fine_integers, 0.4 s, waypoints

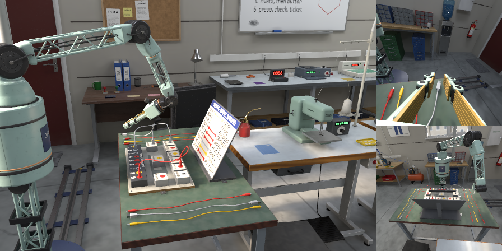R 518 512 877, -82 24 -52, 28 96 0, 31. Base. Camera 489 -1459 1556, 20 92 -34, 98 -21 0
51824,51227,87727,-3017,-21060,-1696,3082,0,0,0

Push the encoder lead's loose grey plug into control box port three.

51247,51747,85163,-3541,-20686,-2160,3083,11,42,-2
